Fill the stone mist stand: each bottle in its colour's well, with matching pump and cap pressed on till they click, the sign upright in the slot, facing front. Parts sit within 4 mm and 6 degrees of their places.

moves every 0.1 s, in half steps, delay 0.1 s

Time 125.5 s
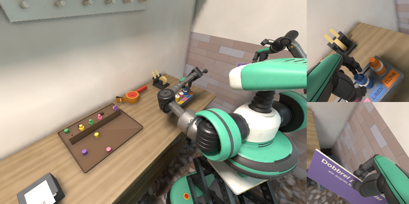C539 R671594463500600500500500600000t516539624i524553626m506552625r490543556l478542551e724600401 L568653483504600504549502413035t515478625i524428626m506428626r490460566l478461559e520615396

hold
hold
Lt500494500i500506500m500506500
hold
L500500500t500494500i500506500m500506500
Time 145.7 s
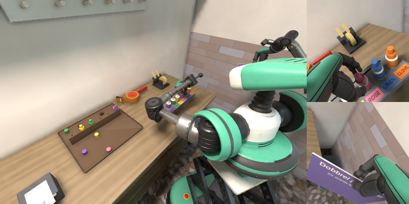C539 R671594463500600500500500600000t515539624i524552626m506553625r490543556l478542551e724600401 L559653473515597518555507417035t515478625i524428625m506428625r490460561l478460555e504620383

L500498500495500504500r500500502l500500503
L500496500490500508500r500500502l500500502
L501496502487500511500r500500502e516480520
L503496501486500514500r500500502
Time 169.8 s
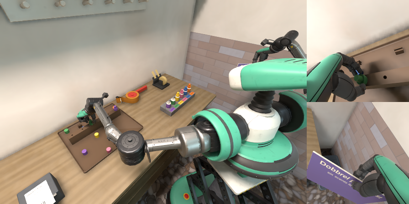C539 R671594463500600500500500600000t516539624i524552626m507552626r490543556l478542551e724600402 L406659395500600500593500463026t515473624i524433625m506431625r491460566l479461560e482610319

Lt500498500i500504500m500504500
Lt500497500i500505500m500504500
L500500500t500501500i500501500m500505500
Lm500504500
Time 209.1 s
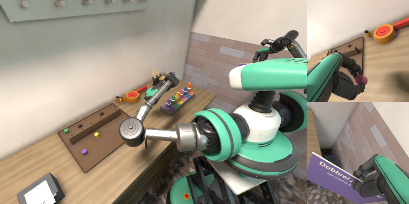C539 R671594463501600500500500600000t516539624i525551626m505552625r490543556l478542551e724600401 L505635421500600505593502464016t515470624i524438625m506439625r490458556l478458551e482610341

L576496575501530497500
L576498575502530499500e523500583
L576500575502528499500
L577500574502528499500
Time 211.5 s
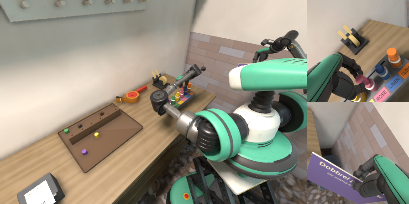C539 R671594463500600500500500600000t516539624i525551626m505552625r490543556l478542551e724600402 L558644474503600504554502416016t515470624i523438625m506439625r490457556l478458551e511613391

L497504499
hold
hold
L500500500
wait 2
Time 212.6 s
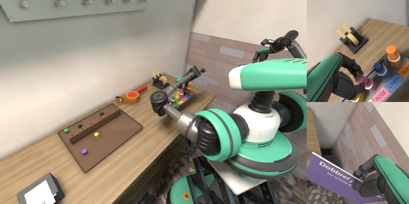C539 R671594463500600500500500600000t516539624i525551626m505552625r490543556l478542551e724600402 L558647474503600504554502416016t515470624i523438625m506439625r490457556l478458551e510615390

L500520500
L499520498
hold
L498518501
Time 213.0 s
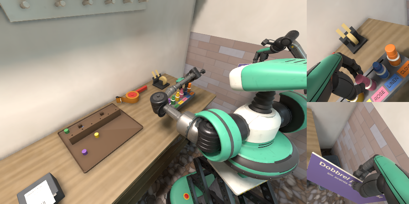C539 R671594463500600500500500600000t516539624i525551626m505552625r490543556l478542551e724600402 L559648473503600506554503416016t515470624i523439625m506439625r490457556l478458551e510616390

hold
Lt501481494i499509497m499509496
L500512500t500491498i499504499m500504499
L498502501t500501500i500499500m501500500
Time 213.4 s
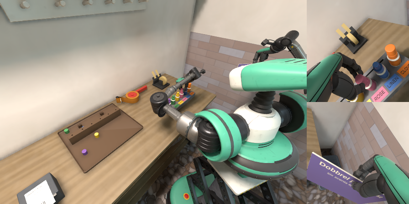C539 R671594463500600500500500600000t516539624i525551626m505552625r490543556l478542551e724600402 L559648473503600505554503416016t515470624i524439625m506439624r490457556l478458551e510616390

L498500501t500501500m500499500
Lt500501500i500498500m500498500
Lt500501500i500498500m500498500
L499500498t500501500i500498500m500498500
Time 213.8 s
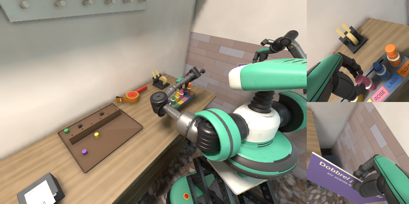C539 R671594463500600500500500600000t516539624i525551626m505552625r490543556l478542551e724600402 L558648473503600504554502416022t515473624i524436625m507437625r490457556l478458551e510616390

Li500499500m500499500
L495482498t500506500i500493500m500492500r500501502l500501501
L490458495t500507500i500491500m500490500r500500504l501502505e492474496
L467446480500496500500r500501504l500501504
L441450459500490500500l501502504
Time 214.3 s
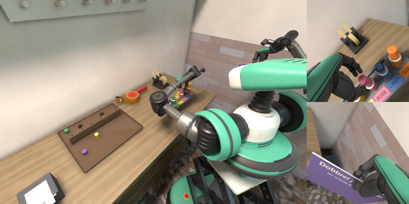C539 R671594463500600500500500600000t516539624i525551626m505552625r490543556l478542551e724600402 L557642473503600505555502416035t515479624i524428625m507429625r490457559l478460553e508612389

L419464446500484500500r500503504l500501504
L409474441500478500500r500502504l501501504
L406484440497474499500r500501504
L409490441497474499500r500500502e453494438
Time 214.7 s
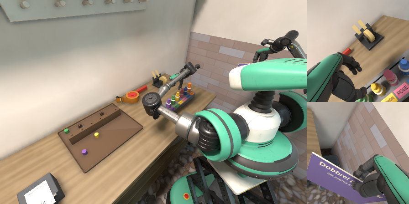C539 R671594463500600500500500600000t516539624i525551626m505552625r490543556l478542551e724600402 L539635461503600506565502424039t515480624i524426625m507426625r490460564l479461558e497611377

L409492441498474501500r500500502l500500501e456492435
L406492440499474503500e459494432
L406496438498474501500
L406496440498474501500
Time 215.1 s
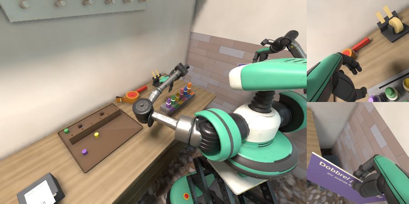C539 R671594463500600500500500600000t516539624i525551626m505552625r490543556l478542551e724600402 L520634449502600506578502438039t515480624i524426625m507426625r490460566l479461560e488610362

L408498439498474501500
L409498441500476500500
L408500439500476500500
L408500439498474501500e485490429
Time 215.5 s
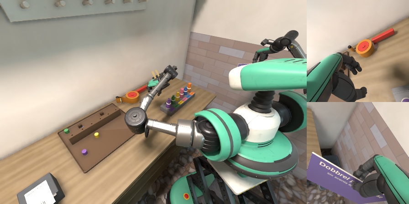C539 R671594463500600500500500600000t516539624i525551626m505552625r490543556l478542551e724600402 L497633434501600506590502456039t515480624i524426625m507426625r490460566l479461560e482610346

L408502439498474501500e490488429
L407502442498474501500
L407504442498474501500
L409506441501474502500
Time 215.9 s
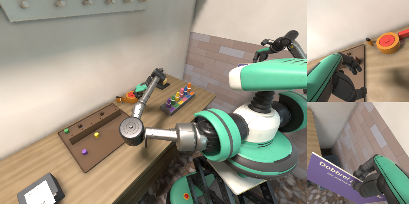C539 R671594463500600500500500600000t516539624i525551626m505552625r490543556l478542551e724600402 L480634423500600505596501471039t515480624i524426625m507426625r490460566l479461560e481609332

L408508439501476502500
L408508439500474500500
L409510441500474500500
L409514441499474503500
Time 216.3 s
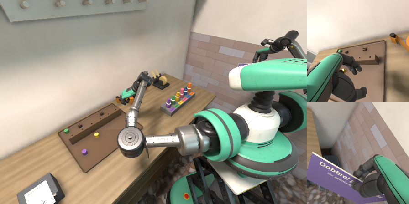C539 R671594463500600500500500600000t516539624i525551626m505552625r490543556l478542551e724600402 L460636411499600506600501490039t515480624i524426625m507426625r490460566l479461560e482607320

L409516441499474503500
L409518441500474500500
L410522443500474500500
L412528442501474502500
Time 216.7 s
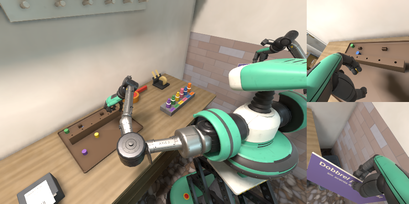C539 R671594463500600500500500600000t516539624i525551626m505552625r490543556l478542551e724600402 L440640398498600505600501509039t515480624i524426625m507426625r490460566l479461560e483607314

L414536444501474502500
L419546446499476503500
L428562453499482503500
L442576461500490500500
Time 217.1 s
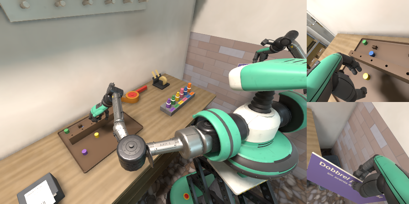C539 R671594463500600500500500600000t516539624i525551626m505552625r490543556l478542551e724600402 L422648386497600504596502527039t515480624i524426625m507426625r490460566l479461560e484607312

L461578474
L483570487
L497546497
L501518502
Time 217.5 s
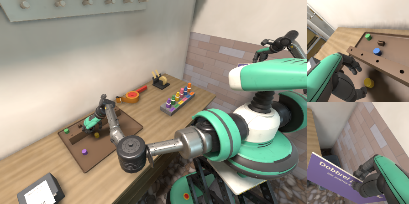C539 R671594463500600500500500600000t516539624i525551626m505552625r490543556l478542551e724600402 L415664382497600504595501530039t515480624i524426625m507426625r490460566l479461560e484608313

hold
hold
L502508499t500499500i500501500
L501516502i500501500
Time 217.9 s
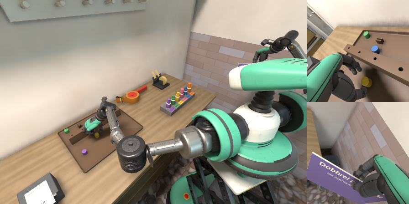C539 R671594463500600500500500600000t516539624i525551626m505552625r490543556l478542551e724600402 L415665382497600504596502530039t515480624i524426625m507426625r490460566l479461560e483608313

L501518502t501493500i500503500m500502500r500500499l500500499
L501518502t500499500i500502500m500501500r500499500l501500500
L502522499t500496500i500505500m500504500r500500501
L502524499t499497500m500504500r500500501
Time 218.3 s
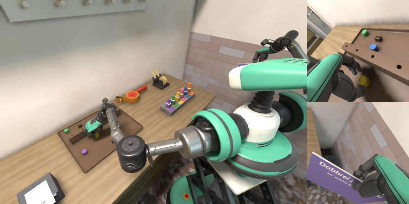C539 R671594463500600500500500600000t516539624i525551626m505552625r490543556l478542551e724600402 L415669382497600504596502530034t515477624i524429625m507428625r490460566l479461559e483609313

L500516500i500505500
Lt500497500i500505500m500504500
Lt500497500i500505500m500504500
Lt500497500i500505500
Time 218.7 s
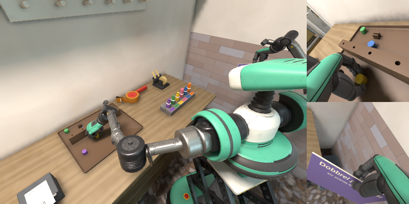C539 R671594463500600500500500600000t516539624i525551626m505552625r490543556l478542551e724600402 L415672382497600504595502530024t515473624i524435625m506433625r490460566l479461560e483609314

Lt500496500i500505500m500504500
Lt500501500i499500500m500504501
Li500499500m500504501
Lm500505500
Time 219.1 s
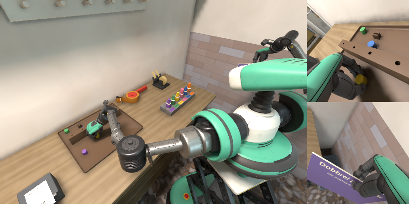C539 R671594463500600500500500600000t516539624i525551626m505552625r490543556l478542551e724600402 L415672382497600504596502530021t515473624i524437626m506437625r490460566l479461560e483609314

Lt500498500i500502500m500501500
Lt501489498i499506498m500503498r500500498l500499499
Lt501484496i499508497m499504497r500500497l500500497
Lt501487497i499506498r500500497
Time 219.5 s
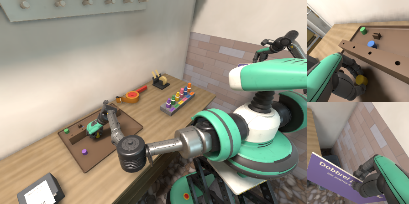C539 R671594463500600500500500600000t516539624i525551626m505552625r490543556l478542551e724600402 L415672382497600504596502530018t515472624i524438625m507439625r490460565l479461559e483609314

Lt501487496i499506498m500506497r500500497l501500497
Lt501485496i499508498m500507498r500500497
Lr500500497l501499498
L500496500r500500497l500500498
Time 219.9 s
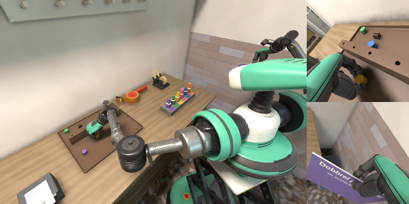C539 R671594463500600500500500600000t516539624i525551626m505552625r490543556l478542551e724600402 L415672382497600504595502530017t515471624i524438625m506439625r490460562l480461556e483609314

L500474500r500500497l500500498
L505446502
L516422509500502500500m500507497r500499498l500499498
L530410519500506500500
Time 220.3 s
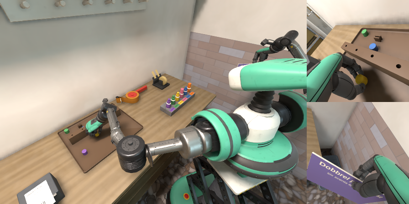C539 R671594463500600500500500600000t516539624i525551626m505552625r490543556l478542551e724600402 L416664383497600504596502529017t515471624i524438625m506439625r491460559l479461553e484608312

L549414531500514500500t501484495i498508497r499499498
L565428540500522500500t501482494i498509497m499508496r499499499l500499499
L576442547500526500500t502479493i498510496m499509495
L584454551500528500500m499510496r500499499
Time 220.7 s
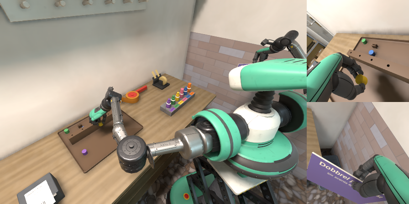C539 R671594463500600500500500600000t516539624i525551626m505552625r490543556l478542551e724600402 L428647390497600505598502518017t515470624i524439625m506439625r490459557l479459552e484606311

L587464554499528498500t502479493i498511497r500499499l500499499
L590472555499528498500
L592478556499528498500
L592480556499528498500
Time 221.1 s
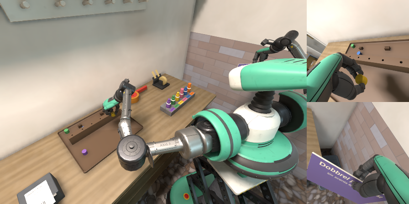C539 R671594463501600500500500600000t516539624i525551626m505552625r490543556l478542551e724600402 L447640401498600505600503497016t515470624i524439626m505439625r490458556l478458551e483606314

L590482557501528497500
L590486557502528499500e492502537
L592488556500528500500e491500541
L592490556500528500500
